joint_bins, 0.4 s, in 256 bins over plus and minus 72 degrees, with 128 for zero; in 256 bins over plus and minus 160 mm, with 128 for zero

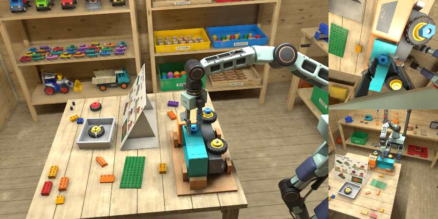R joints 18 58 42 48 -35 83 -114, 688 -24 189, 0 0 -100, -81 -58 0, 45. Torso joints 374. Base. Camera 776 1010 1015, 3 -82 -57, -100 0 -5

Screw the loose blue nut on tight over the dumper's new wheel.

128 128 128 128 128 128 128 0 128 128 128 128
